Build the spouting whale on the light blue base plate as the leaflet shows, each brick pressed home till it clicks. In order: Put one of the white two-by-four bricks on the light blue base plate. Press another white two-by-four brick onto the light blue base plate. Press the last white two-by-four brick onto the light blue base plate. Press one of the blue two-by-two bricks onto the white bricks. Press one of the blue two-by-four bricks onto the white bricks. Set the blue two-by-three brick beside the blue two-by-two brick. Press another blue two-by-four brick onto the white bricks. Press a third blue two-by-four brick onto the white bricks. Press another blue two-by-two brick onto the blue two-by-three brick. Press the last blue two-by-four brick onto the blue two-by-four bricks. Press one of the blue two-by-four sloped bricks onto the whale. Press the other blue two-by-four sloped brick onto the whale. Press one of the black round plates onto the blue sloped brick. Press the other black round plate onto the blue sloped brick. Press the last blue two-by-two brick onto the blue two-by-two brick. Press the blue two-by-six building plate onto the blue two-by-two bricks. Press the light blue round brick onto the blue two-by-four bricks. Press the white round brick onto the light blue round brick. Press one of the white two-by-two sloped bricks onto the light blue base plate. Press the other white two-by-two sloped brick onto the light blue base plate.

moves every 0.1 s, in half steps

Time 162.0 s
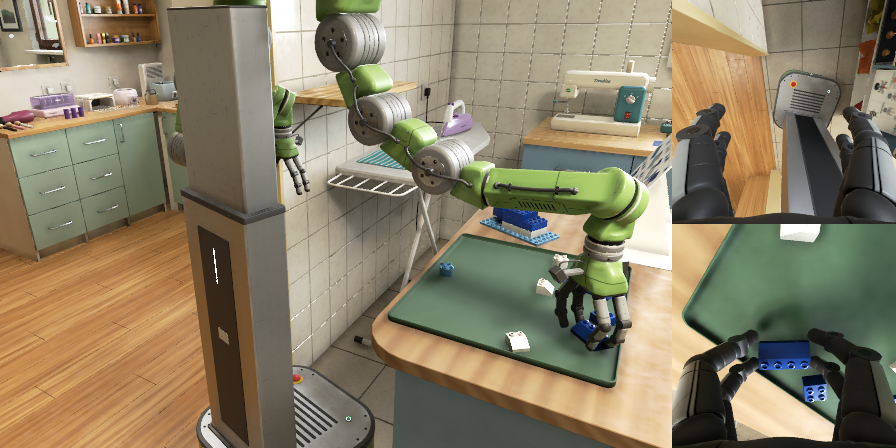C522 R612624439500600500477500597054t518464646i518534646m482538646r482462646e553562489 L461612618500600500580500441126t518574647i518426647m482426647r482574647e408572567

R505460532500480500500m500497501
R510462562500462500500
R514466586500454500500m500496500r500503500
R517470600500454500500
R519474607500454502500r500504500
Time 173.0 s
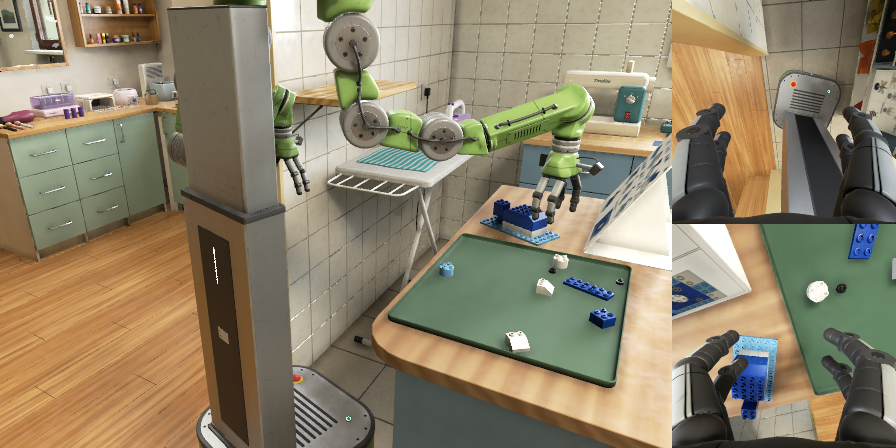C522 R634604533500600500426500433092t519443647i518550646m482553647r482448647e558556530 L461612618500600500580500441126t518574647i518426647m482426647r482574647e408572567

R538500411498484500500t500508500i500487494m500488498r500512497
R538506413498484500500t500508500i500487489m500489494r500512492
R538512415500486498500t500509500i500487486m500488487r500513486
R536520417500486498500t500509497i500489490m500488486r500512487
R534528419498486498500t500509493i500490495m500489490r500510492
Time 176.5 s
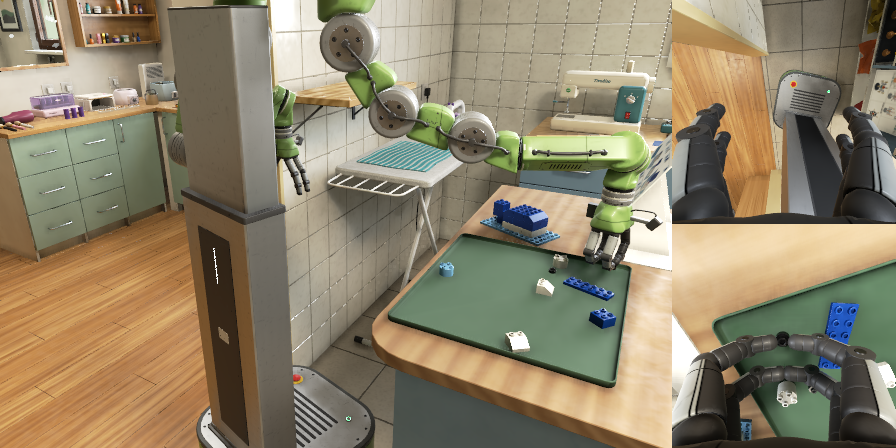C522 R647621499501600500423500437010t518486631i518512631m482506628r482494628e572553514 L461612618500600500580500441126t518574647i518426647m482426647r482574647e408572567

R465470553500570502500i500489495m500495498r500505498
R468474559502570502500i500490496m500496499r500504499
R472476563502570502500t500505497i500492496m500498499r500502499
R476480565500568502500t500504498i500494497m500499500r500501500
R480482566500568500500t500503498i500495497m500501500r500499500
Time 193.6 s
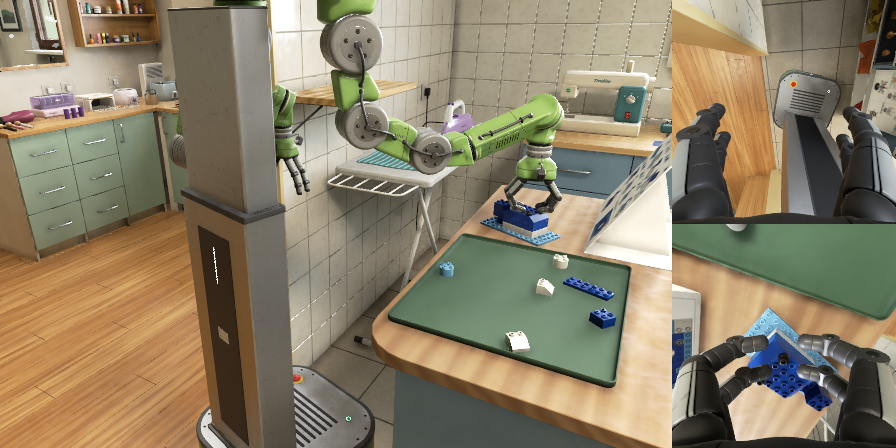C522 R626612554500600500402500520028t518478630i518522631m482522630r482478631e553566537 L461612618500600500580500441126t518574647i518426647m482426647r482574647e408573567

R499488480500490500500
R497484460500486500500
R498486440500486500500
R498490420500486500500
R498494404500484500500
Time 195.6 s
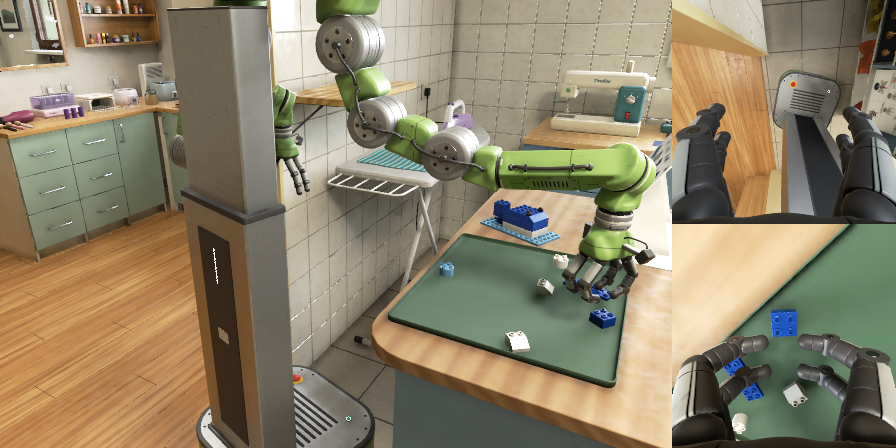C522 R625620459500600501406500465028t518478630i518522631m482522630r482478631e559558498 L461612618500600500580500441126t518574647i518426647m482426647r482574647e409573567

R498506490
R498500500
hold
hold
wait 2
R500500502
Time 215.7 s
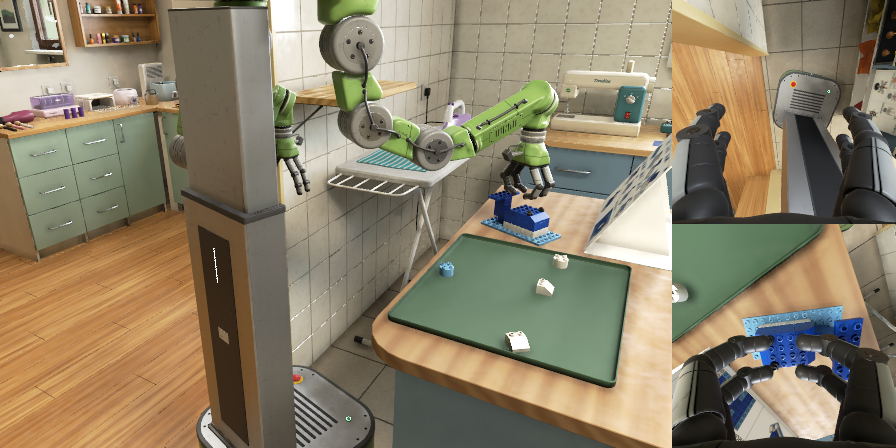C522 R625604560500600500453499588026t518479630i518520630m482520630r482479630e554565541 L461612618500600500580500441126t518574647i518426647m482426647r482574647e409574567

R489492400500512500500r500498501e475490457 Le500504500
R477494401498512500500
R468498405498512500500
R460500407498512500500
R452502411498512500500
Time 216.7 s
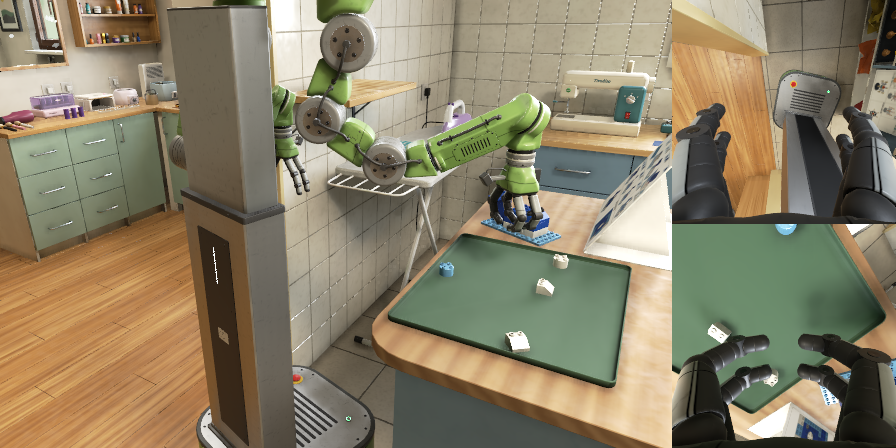C522 R598606513501600501475500597028t519478631i518522631m482522631r482478631e528569524 L461612618500600500580500441126t518574647i518426647m482426647r482574647e409574567

R415522448498512502500
R411526456498512502500
R409528468498512502500
R406532480500512502500
R408536492500512502500
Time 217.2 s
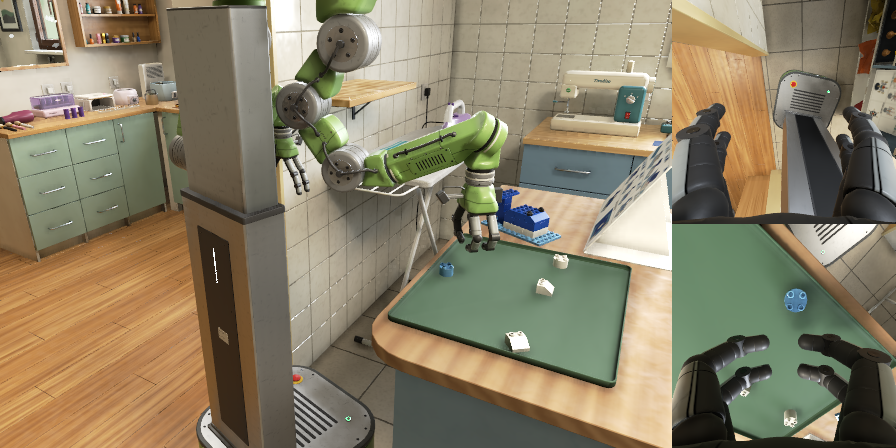C522 R574614503500600501486500599028t519478631i518522631m482522631r482478631e507573528 L461612618500600500580500441126t518574647i518426647m482426647r482574647e409574567

R412536502498510502500
R428532508498510500500
R446526511500510500500
R468518509500506502500
R488508506
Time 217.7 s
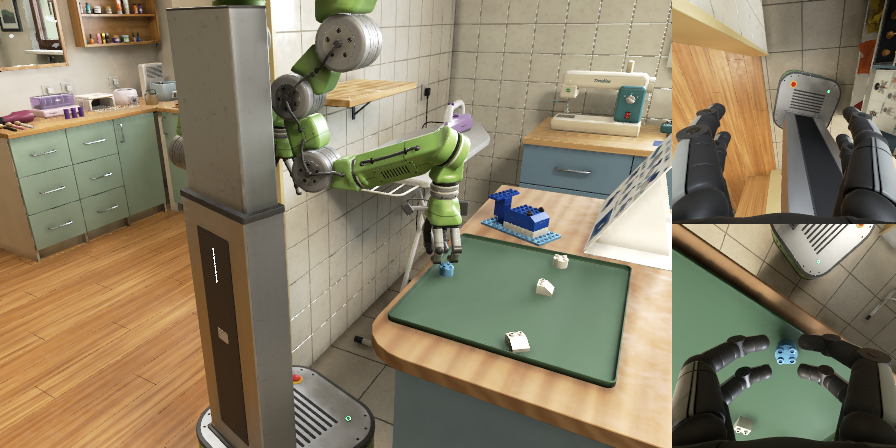C522 R559620505500600500493500600028t519478631i518522631m482522631r482478631e490576535 L460612618500600500580500441126t518574647i518426647m482426647r482574647e409574567

hold
hold
R500500500
hold
R500500500500502500500
hold
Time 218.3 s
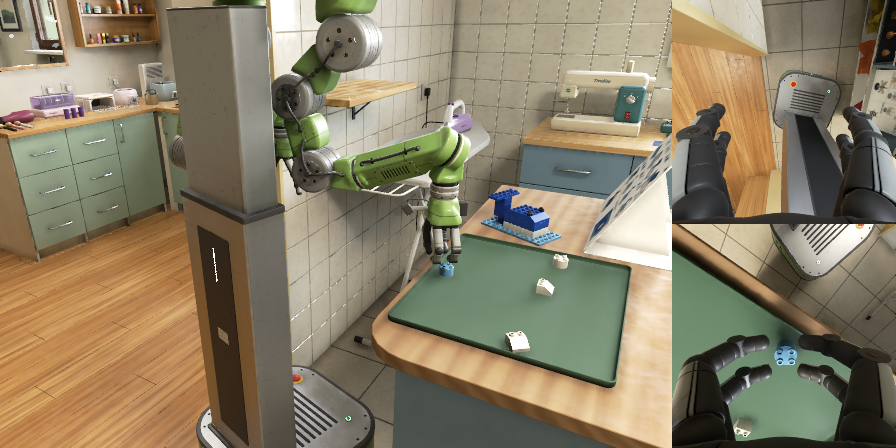C522 R559621505500600500494500600028t519478631i518522631m482522631r482478631e490576535 L461612618500600500580500441126t518574647i518426647m482426647r482574647e409574567

R500502502
hold
hold
hold
R500512502500498500500
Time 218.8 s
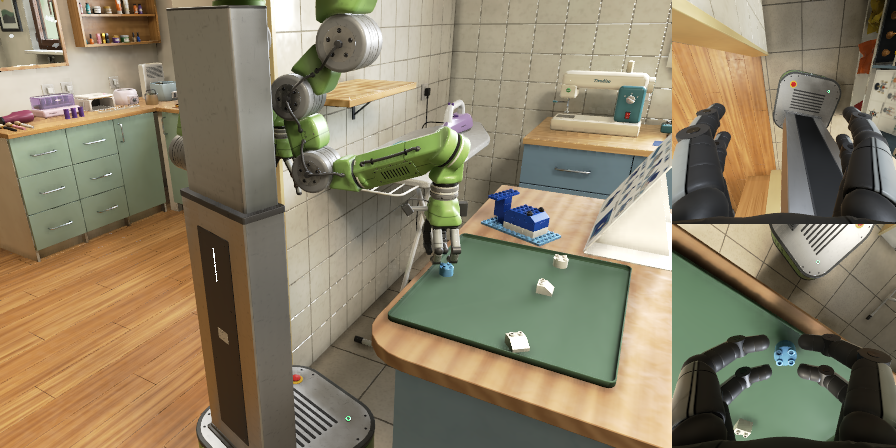C522 R559621505500600500494500600028t519478631i518522631m482522631r482478631e490576535 L461612618500600500580500441126t518574647i518426647m482426647r482574647e409574567

R500524502
R500522502500498500500
R500516502
R500512500
R500508500t500504500i500497500m500497500r500503500
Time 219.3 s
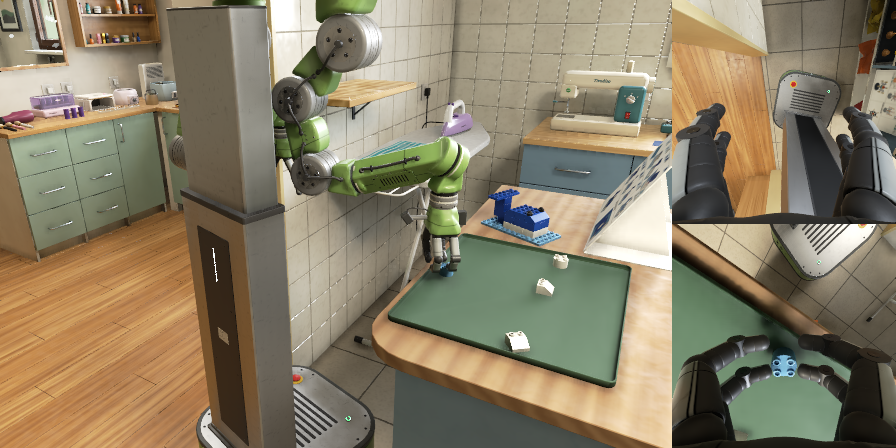C522 R559626506500600500493500600028t519479631i518522631m482522631r482478631e489578535 L461612618500600500580500441126t518574647i518426647m482426647r482574647e409574567

R500504500t500506500i500495500m500495500r500505500
R500502500i500495500m500495500r500505500
R500502500t500503500i500495500m500495500r500505500
Rt500502500i500495500m500495500r500504500
Rt500502500r500500501
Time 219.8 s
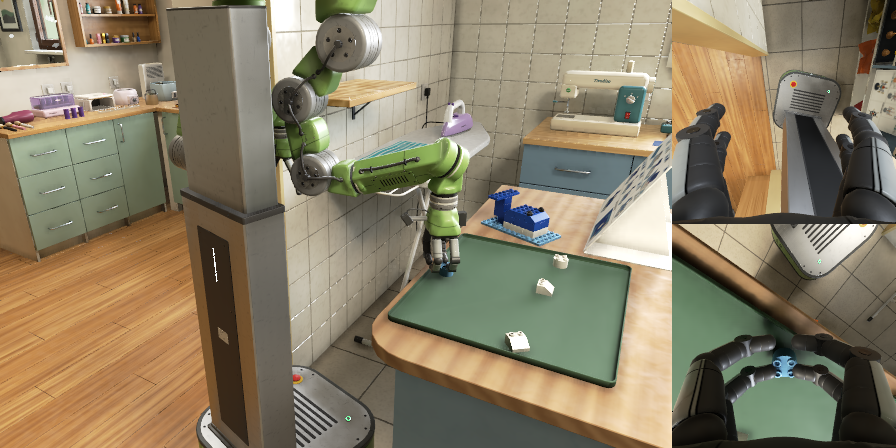C522 R559627505500600500493500600015t519485631i518515631m482517631r482483631e489578535 L461612618500600500580500441126t518574647i518426647m482426647r482574647e409574567

Rt500499499i500499499m500498499r500502499
R500498500t500501498i500495497m500493496r500507496
R500484500t500505496i500490494m500488493r500513493
R502466498t500507496i500489494m500486492r500515492
R514452492500496500500
R528446487500490500500t500502499i500497499
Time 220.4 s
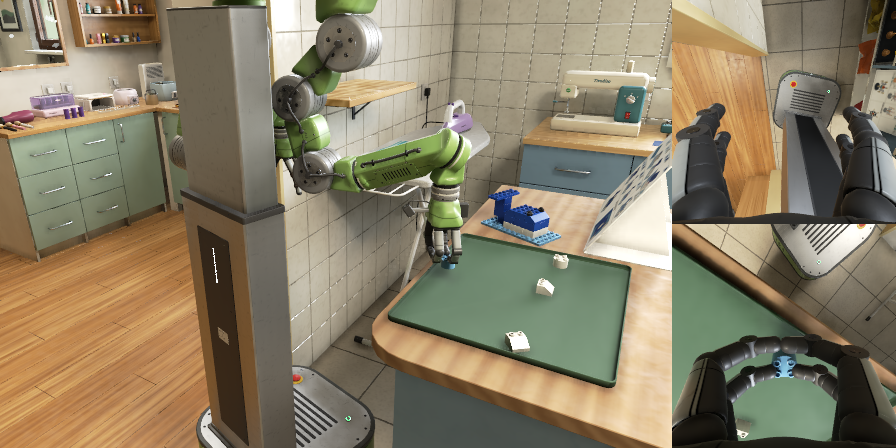C522 R559622505500600500492500600000t518491627i518505625m482516631r482483631e491576534 L461612618500600500580500441126t518574647i518426647m482426647r482574647e409574567

R553446477500488500500t500496504i500509506m500497500r500504500
R575448472500488500500m500496500e577464466 Le500502500
R587452480500488500500r500505499e581452464 Le500504500
R592454490500488500500m500495498
R594460502500488500500r500505498e581460472 Le500500504
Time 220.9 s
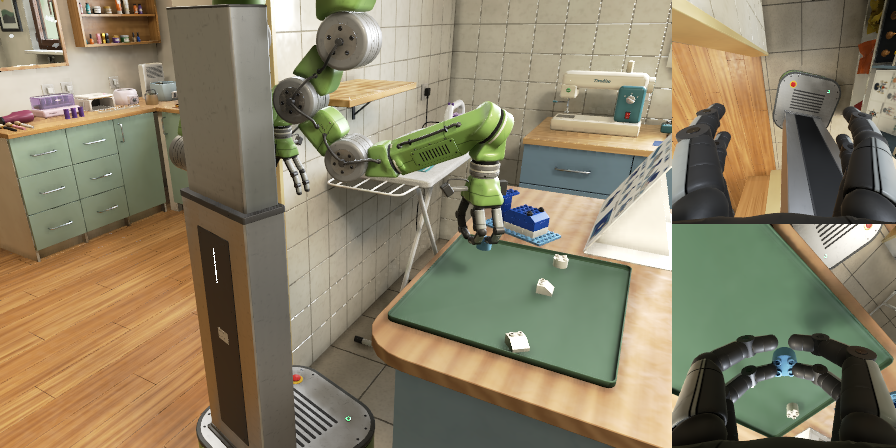C522 R580606500499600500480500598010t519487630i518513630m482516632r482484632e512566526 L461612618500600500580500441126t518574647i518426647m482426647r482574647e409574567

R594462514500488498500m500494497r500506497
R591468526500488498500
R591474536500488498500m500493497r500507497
R589478548500488498500m500492496e572476498 Le500502500
R585484558500488498500r500508496e568480506
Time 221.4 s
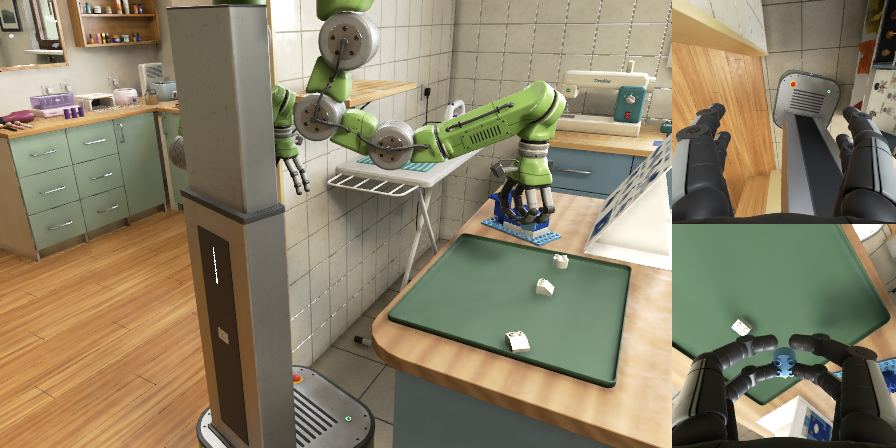C522 R605598507499600500469500595010t519487630i518513631m482516632r482484632e534558522 L461612618500600500580500441126t518574647i518426647m482426647r482574647e409575567

R576490566500490498500e564490512
R570496574500490498500m500491495r500509495e560494518
R564502582500488496500e553496523
R556506587500488496500m500490495r500510495
R544510593502488498500m500490494r500510494 Le498492498
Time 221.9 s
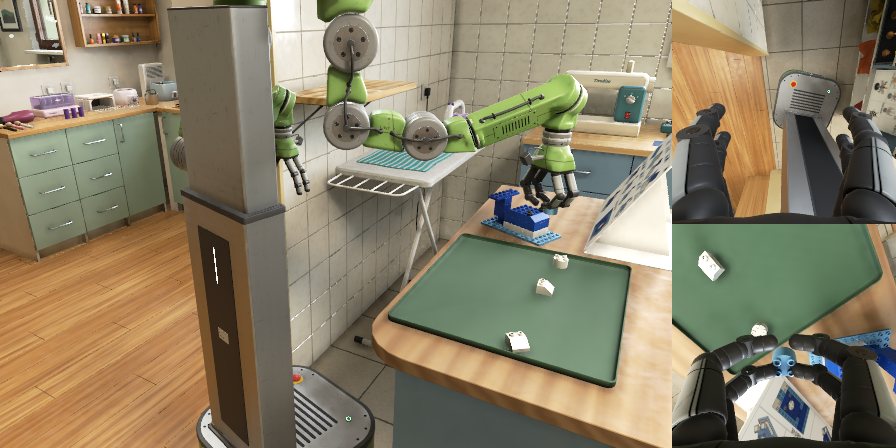C522 R624598528499600499459500591010t519487630i518513631m482516632r482484632e550555527 L461612618500600500581500441126t518574647i518426647m482426647r482574647e409575567

R532514597502488498500m500489494r500511494
R519522599500488498500
R505526600500488498500m500488493r500512493
R494526594502488498500
R484526584502488498500m500487492r500513492
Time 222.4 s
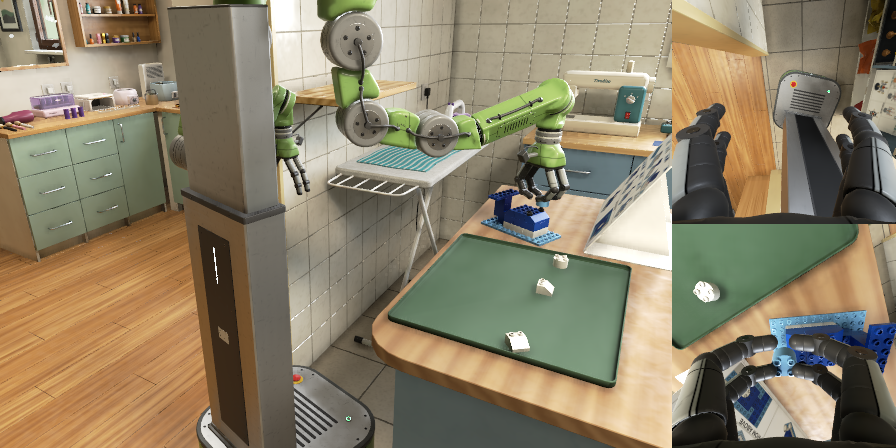C522 R629603554499600499448500586010t519487630i518513631m482516632r482484632e556556538 L461612618500600500580500441126t518574647i518426647m482426647r482574647e409574567

R480522564502490498500
R479516543502492498500m500486492r500514492
R485508522
R494502506m500485491r500515491
hold
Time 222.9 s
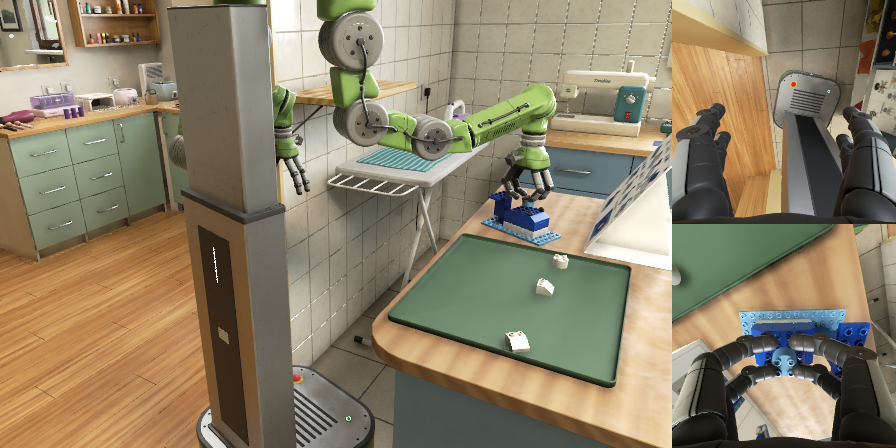C522 R626607564500600500443500582010t519487630i518513631m482516632r482484632e553559541 L461612618500600500580500441126t518574647i518426647m482426647r482574647e409574567

hold
Rm500484490r500516490
hold
Rm500483489r500517489
R498496498
Rr500518489
Rm500482488
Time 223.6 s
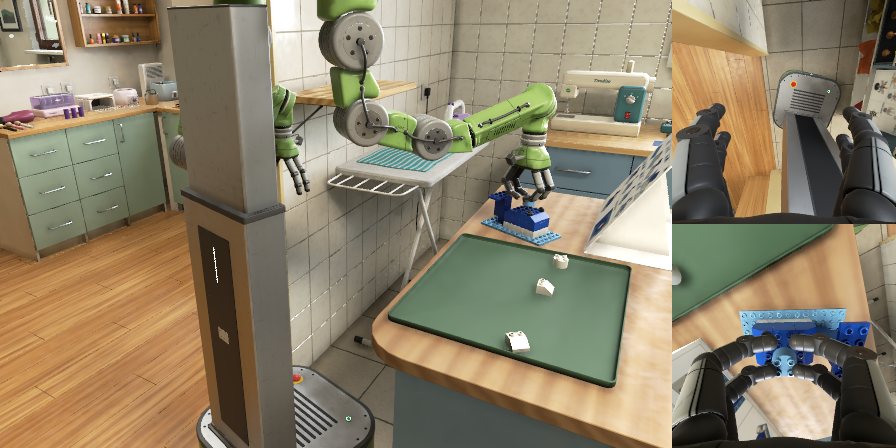C522 R626607564500600500443500582010t519487630i518513631m482516632r482484632e553559541 L461612618500600500580500441126t518574647i518426647m482426647r482574647e409574567

Rr500518488
Rm500481488r500519488
R496500500r500519487e502510500 Le502512502
R496506500m500480487r500520487
R498510500
R498508498r500520486
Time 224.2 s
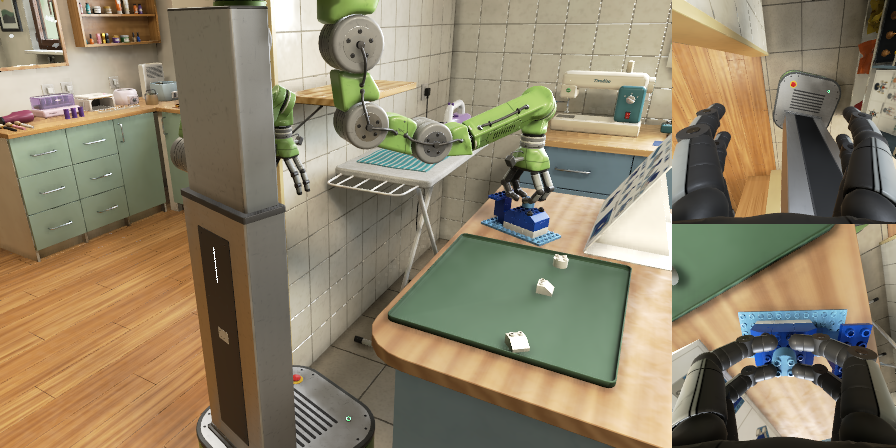C522 R626608564500600500443500582010t519487630i518513631m482516632r482484632e553561541 L461612618500600500580500441126t518574647i518426647m482426647r482574647e409576568

R498508498m500479486r500521486
R498508500
R498504500r500522485
R496502502m500478485
R496500500r500522484
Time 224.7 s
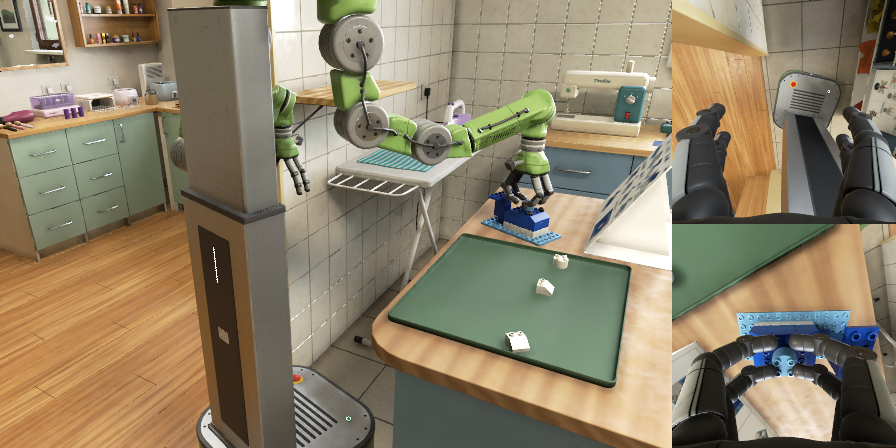C522 R626610564500600500444500583010t519487630i518513631m482516632r482484632e553562541 L461612618500600500580500441126t518574647i518426647m482426647r482574647e409576568

R496500498m500477484r500523484
hold
R500500498r500523483
Rm500476483r500524483
R500502500
R498502502r500524482
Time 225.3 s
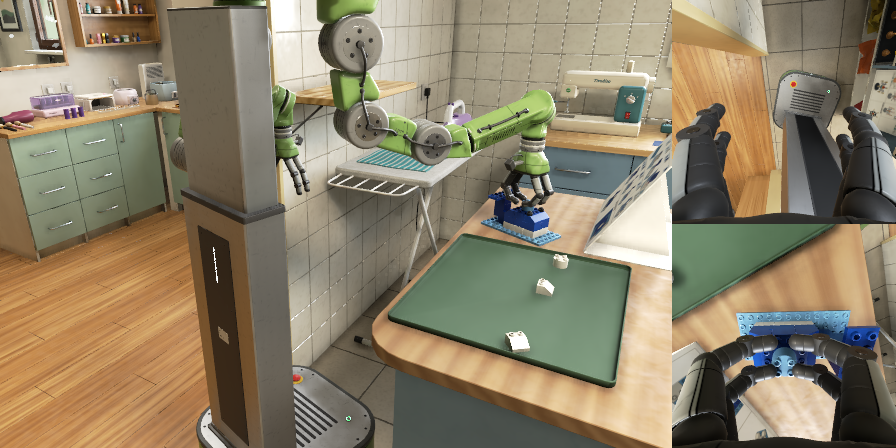C522 R626610564500600500443500582010t519487630i518513631m482516632r482484632e553562541 L461612618500600500580500441126t518574647i518426647m482426647r482574647e409576568

R496502500m500475482r500525482
R496506500
R496512498r500525481
R496518498m500474481r500526481
R496524498
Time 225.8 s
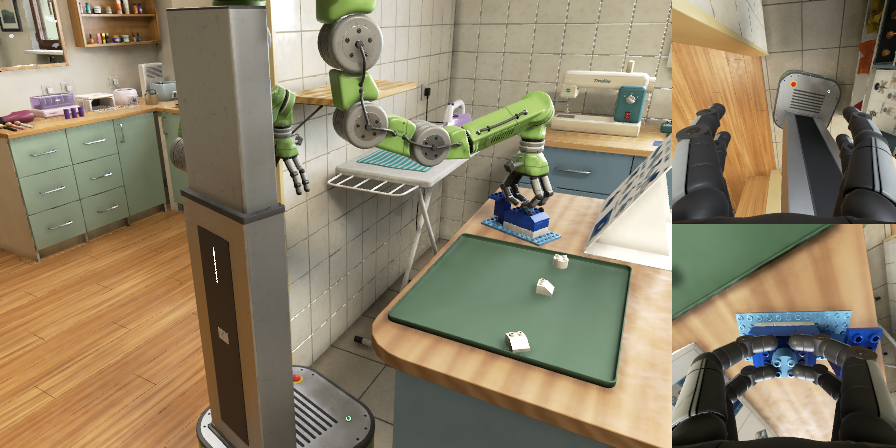C522 R626612564501600500443500582010t519487630i518513631m482516631r482483631e553563541 L461612618500600500580500441126t518574647i518426647m482426647r482574647e409575568

R496528498r500527481
R494532498m500473481
R494534498r500528482
R494534496m500472482
R496524498t500493500i500508500m500478485r500522485
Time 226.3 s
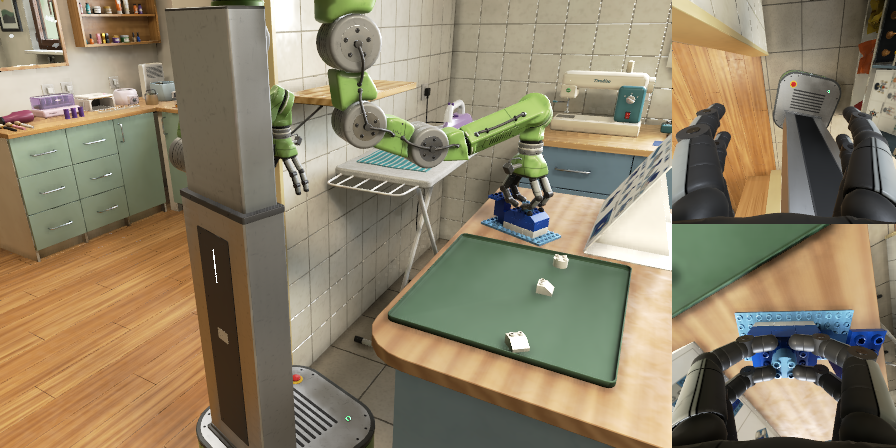C522 R626612564503600501443501582011t519486630i518513631m482517629r482483629e552564541 L460612618500600500580500441126t518574647i518426647m482426647r482574647e409575568

R498504498t500487500i500513500m500484488r500516487
R498496498t500485500i500515500m500490490r500511489
R500494500i500511500m500493491r500508491
Rm500495493r500506493
Rm500496495r500504495
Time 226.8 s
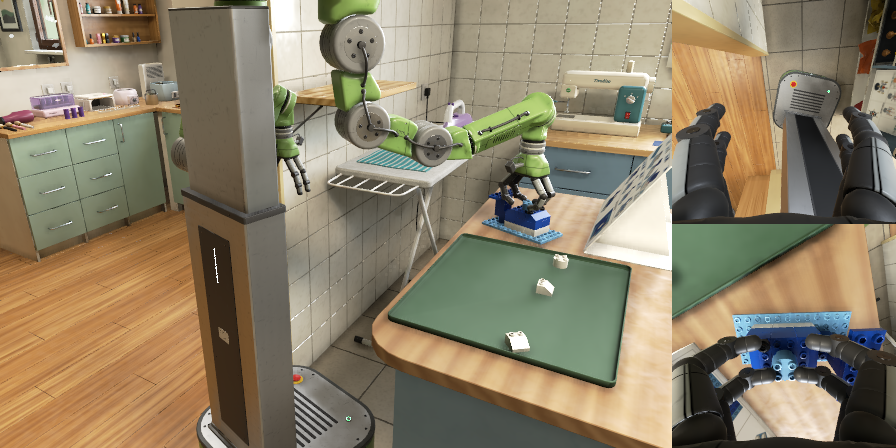C522 R626612564500600500443500582043t519470631i518530631m482518626r482483625e553563541 L461612618500600500580500441126t518574647i518426647m482426647r482574647e409576568

Rm500498497r500501498
R496496500m500500499r500499500
Rm500502501r500497502
Rt500496503i500504503m500509506r500491507
Rm500514508r500486508
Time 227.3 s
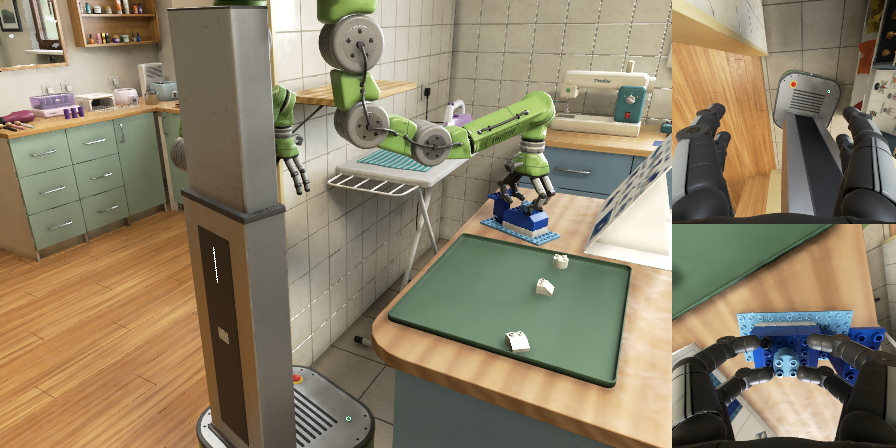C522 R626612564500600500443500583048t519468632i518532632m482523629r482477629e553563541 L461612618500600500580500441126t518574647i518426647m482426647r482574647e409575568

Ri500503502m500513506r500487506
hold
Rm500504501r500496501
hold
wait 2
R498484496500506500500t500507497i500495497m500495497r500505497
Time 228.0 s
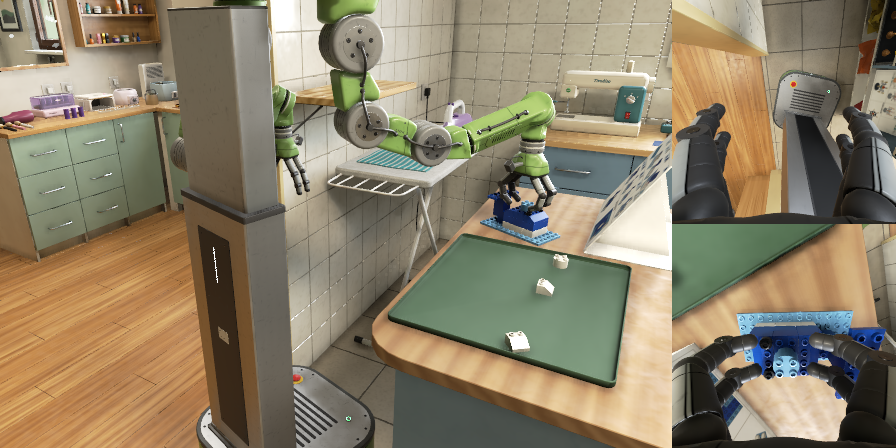C522 R626612564500600500443500583052t519466634i518534633m482534633r482467633e553563541 L461612618500600500580500441126t518574647i518426647m482426647r482574647e409576568

R498470488500512500500t500512497i500489497m500489497r500511497
R499472464500522500500t500502498i500497499m500496499r500503499
R502484440500534500500t500511495i500483493m500483493r500517493
R502496422500538500500t500504500i500496500m500496500r500504500
R502504412500538500500t500506499i500493498m500494498r500507498
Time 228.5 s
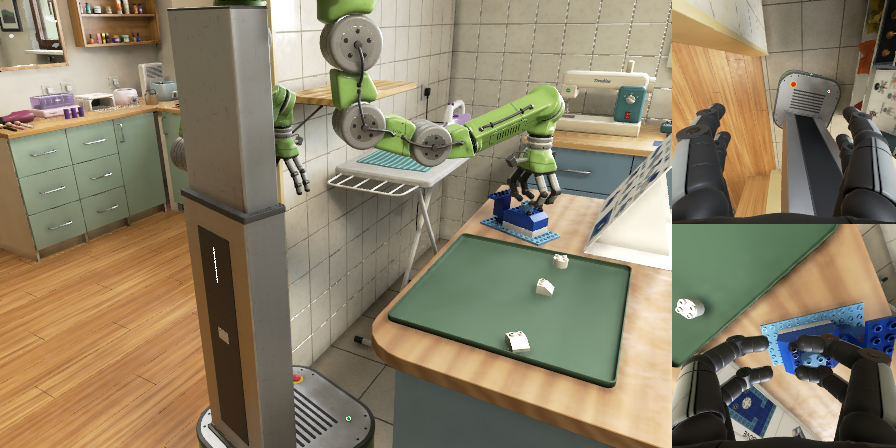C522 R626607552500600500465500594024t519479629i518519628m482519628r482481628e553562536 L461612618500600500580500441126t518574647i518426647m482426647r482574647e409575568

R502510410500538500500t500510496i500486493m500487494r500513494
R500518410500538502500t500497501i500501501m500501501r500499501
R502522412498538500500t500495503i500506504m500506504r500494504
R502528414498540500500t500494503i500510505
R502532422498540500500r500495502
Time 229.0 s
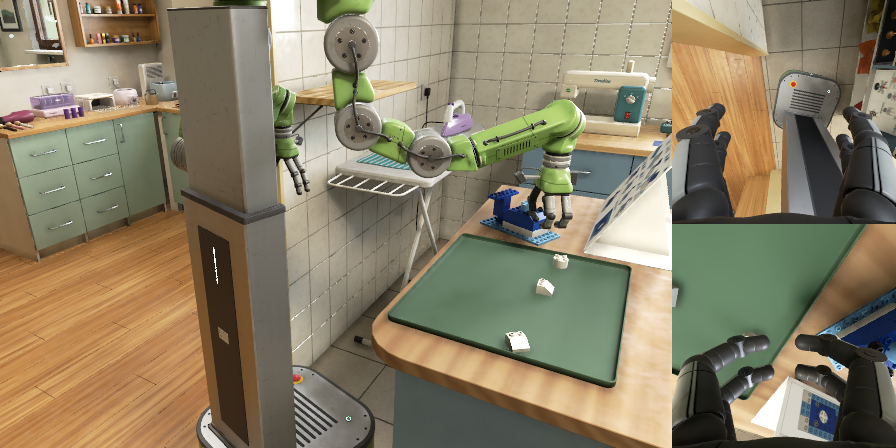C522 R627612528500600500502500600026t519478631i518520630m482520630r482480630e552566527 L461612618500600500580500441126t518574647i518426647m482426647r482574647e409576568

R500536432498538500500
R499534450500532498500
R501528470500526498500
R498516486498516500500
hold
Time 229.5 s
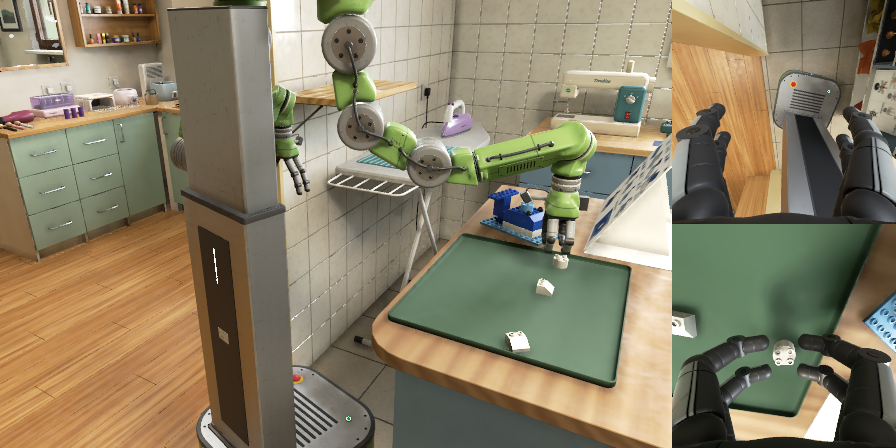C522 R628621516500600500529500596028t519478630i518522631m482522631r482478631e552569523 L461612618500600500580500441126t518574647i518426647m482426647r482574647e409576568

hold
hold
hold
R498510500
R498522502500498500500
